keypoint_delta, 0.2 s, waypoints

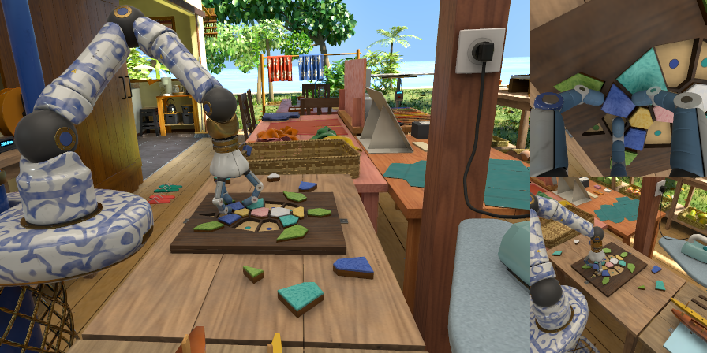R -86 325 843, 6 99 9, 55 4 -83, 43, tips 0 -30 132, 25 14 132, -26 14 133. Base. Camera 348, -1 28 96, 100 4 0

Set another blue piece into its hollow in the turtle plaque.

R500497500498500504503501497t500499500i501501500m500500500 B500500500
